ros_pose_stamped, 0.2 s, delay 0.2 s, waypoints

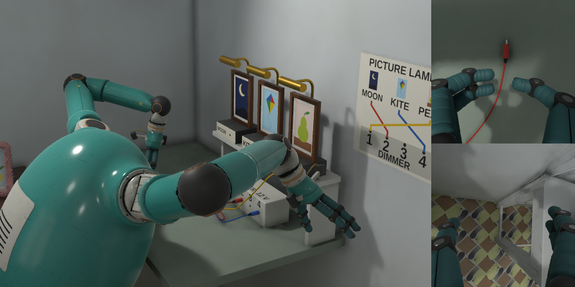R 422 -452 194, 47 -31 -83, 6 -92 38, 126, tips 0 -75 146, 12 74 147, -12 74 147. L 333 366 71, -20 9 -98, 43 90 -1, 23, tips 0 21 129, 12 -19 131, -12 -19 130. Base. Camera -393 -1298 822, 48 81 -34, 86 -52 0
right_pose: {position: {x: 0.4223, y: -0.4519, z: 0.1935}, orientation: {x: 0.953, y: 0.073, z: 0.233, w: 0.180}}
right_gripper: {position: 0.1261}
right_thumb: {thumb_x: 0.0000, thumb_y: -0.0749, thumb_z: 0.1456}
right_index: {index_x: 0.0115, index_y: 0.0737, index_z: 0.1467}
right_middle: {middle_x: -0.0115, middle_y: 0.0737, middle_z: 0.1467}
left_pose: {position: {x: 0.3326, y: 0.3657, z: 0.0707}, orientation: {x: -0.220, y: -0.969, z: -0.022, w: 0.107}}
left_gripper: {position: 0.0226}
left_thumb: {thumb_x: 0.0000, thumb_y: 0.0206, thumb_z: 0.1292}
left_index: {index_x: 0.0115, index_y: -0.0194, index_z: 0.1307}
left_middle: {middle_x: -0.0115, middle_y: -0.0189, middle_z: 0.1301}
base: {forward: 0.0000, left: 0.0000, turn_left: 0.000}

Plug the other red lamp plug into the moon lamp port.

right_pose: {position: {x: 0.4222, y: -0.4517, z: 0.1934}, orientation: {x: 0.953, y: 0.073, z: 0.233, w: 0.180}}
left_pose: {position: {x: 0.3107, y: 0.3789, z: 0.0360}, orientation: {x: -0.221, y: -0.969, z: -0.022, w: 0.105}}
left_gripper: {position: 0.0227}
left_thumb: {thumb_x: 0.0000, thumb_y: 0.0205, thumb_z: 0.1292}
left_index: {index_x: 0.0115, index_y: -0.0193, index_z: 0.1306}
base: {forward: -0.0002, left: 0.0000, turn_left: 0.000}
